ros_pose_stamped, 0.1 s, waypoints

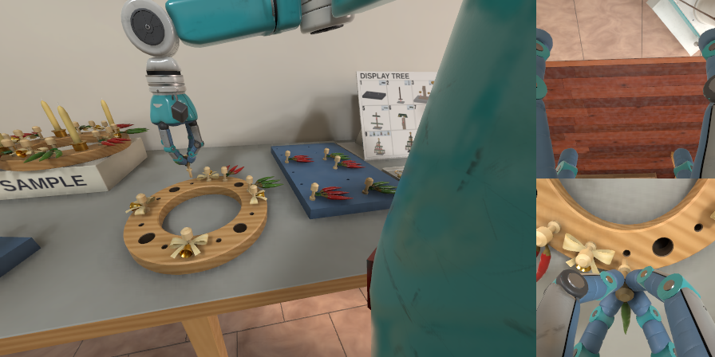R 496 -253 89, 2 -2 -100, 91 41 1, 8, tips 0 -11 123, 10 0 123, 0 10 123, -11 0 123. L 304 347 339, 0 0 -100, 0 -100 0, 126, tips 0 73 123, 73 0 123, 0 -73 123, -73 0 123. Base. Head -53 29. Camera 132 -72 235, 53 -70 -48, -80 -61 0
right_pose: {position: {x: 0.4957, y: -0.2534, z: 0.0891}, orientation: {x: 0.543, y: 0.840, z: -0.005, w: 0.012}}
right_gripper: {position: 0.0081}
right_thumb: {thumb_x: 0.0000, thumb_y: -0.0111, thumb_z: 0.1226}
right_index: {index_x: 0.0096, index_y: 0.0000, index_z: 0.1235}
right_middle: {middle_x: 0.0000, middle_y: 0.0104, middle_z: 0.1231}
right_ring: {ring_x: -0.0112, ring_y: 0.0000, ring_z: 0.1230}
left_pose: {position: {x: 0.3037, y: 0.3467, z: 0.3385}, orientation: {x: 1.000, y: 0.000, z: -0.001, w: 0.000}}
left_gripper: {position: 0.1261}
left_thumb: {thumb_x: 0.0000, thumb_y: 0.0727, thumb_z: 0.1231}
left_index: {index_x: 0.0728, index_y: 0.0000, index_z: 0.1231}
left_middle: {middle_x: 0.0000, middle_y: -0.0728, middle_z: 0.1231}
left_ring: {ring_x: -0.0728, ring_y: 0.0000, ring_z: 0.1231}
base: {forward: 0.0000, left: 0.0000, turn_left: 0.000}
head: {pan: -0.921, tilt: 0.499}

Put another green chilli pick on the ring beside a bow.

right_pose: {position: {x: 0.4950, y: -0.2521, z: 0.0686}, orientation: {x: 0.544, y: 0.839, z: -0.005, w: 0.013}}
right_gripper: {position: 0.0000}
right_thumb: {thumb_x: 0.0000, thumb_y: 0.0009, thumb_z: 0.1157}
right_index: {index_x: -0.0093, index_y: 0.0000, index_z: 0.1116}
right_middle: {middle_x: 0.0000, middle_y: -0.0070, middle_z: 0.1127}
right_ring: {ring_x: 0.0068, ring_y: 0.0000, ring_z: 0.1121}
left_pose: {position: {x: 0.3037, y: 0.3470, z: 0.3385}, orientation: {x: 1.000, y: 0.000, z: 0.000, w: 0.000}}
head: {pan: -0.914, tilt: 0.499}
